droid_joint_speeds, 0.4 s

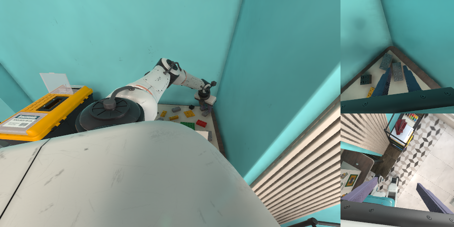R joints 133 39 -97 110 -51 98 -108, 343 -144 419, 0 0 -100, 0 -100 0, 128. L joints 85 63 -124 48 -72 33 15, 546 685 58, 40 24 -88, 51 -86 0, 39. Torso joints 378. Base. Head 73 40. Camera 94 82 607, 22 74 -64, 96 -29 0

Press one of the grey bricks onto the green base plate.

[0.00, 0.00, 0.00, 0.00, 0.00, 0.00, 0.00, 0.00, -0.19, -0.09, 0.08, -0.15, 0.14, -0.07, -0.11, 1.00, 0.000, 0.000, 0.000, 0.000, 0.00, 0.00]
